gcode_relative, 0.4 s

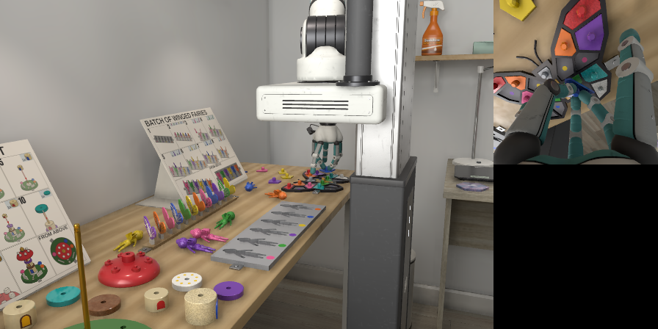R 159 -397 56, 0 0 -100, -100 -4 0, 8, tips 0 -11 145, 96 -31 142, 8 10 145, -7 10 145, -89 -29 145. Base. Camera -257 1154 407, 42 -88 -21, -91 -42 -2

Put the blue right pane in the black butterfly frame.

G91 G1 X-35.9 Y-3.7 Z-12.1 A0.0 B0.1 C-20.9 S0.0
